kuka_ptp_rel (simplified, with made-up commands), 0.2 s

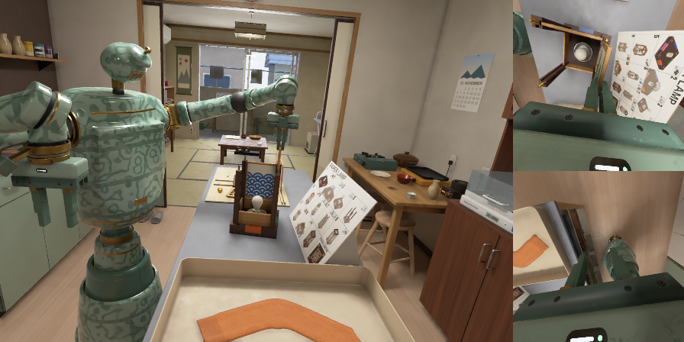R joints 118 75 -96 105 -127 129 43, 419 -418 1120, 0 0 -100, -86 -51 0, 40. L joints 115 37 -92 67 -128 132 94, 568 289 1174, 0 1 -100, 93 37 0, 5. Torso joints 343. Base. Camera 978 -691 1405, -44 85 -30, 88 48 7

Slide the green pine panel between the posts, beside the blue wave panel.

L: PTP_REL {A1 -3.71, A2 1.44, A3 1.58, A4 2.85, A5 -0.10, A6 -3.26, A7 3.35}
L: GRIP(0.0)
